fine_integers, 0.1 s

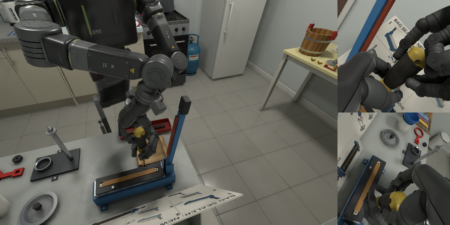R 542 -82 250, 8 14 -99, -36 -92 -16, 28, tips 15 24 124, 24 66 125, 6 68 125, -10 43 56, -22 42 51. L 558 -101 194, 65 -75 -17, -76 -65 0, 8, tips 15 -35 125, 24 -58 126, 6 -58 125, -10 -40 66, -22 -39 60. Base. Camera 877 -176 659, -63 38 -68, 52 85 -1
54175,-8214,25001,-29381,5565,-797,2840,1519,2376,12423,2353,6631,12492,596,6801,12459,-1040,4321,5578,-2204,4200,5110,55820,-10131,19423,18760,-8590,15824,804,1481,-3514,12466,2351,-5810,12573,605,-5826,12543,-969,-3972,6628,-2167,-3920,5995,0,0,0

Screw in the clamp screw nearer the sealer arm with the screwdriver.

54220,-8187,24878,-29887,1428,-378,3033,1519,2276,12423,2353,6831,12492,596,7001,12459,-1061,4352,5549,-2165,4200,5123,55875,-10137,19388,18765,-8588,15818,799,1449,-3473,12501,2348,-5803,12573,604,-5845,12551,-971,-3963,6625,-2098,-3921,5965,0,4,0
